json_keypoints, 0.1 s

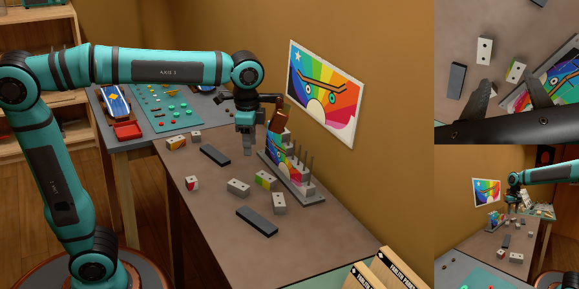R 491 -199 135, 6 -7 -100, 73 68 0, 50. Camera -141 -1042 801, 45 72 -53, 85 -53 0
{"arm": {"points": [484.3, -191.3, 255.0, 465.7, -223.2, 135.6, 517.0, -175.3, 135.4]}}

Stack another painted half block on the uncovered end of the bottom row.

{"arm": {"points": [431.0, -165.4, 225.4, 417.9, -198.3, 105.5, 455.0, -138.8, 105.6]}}
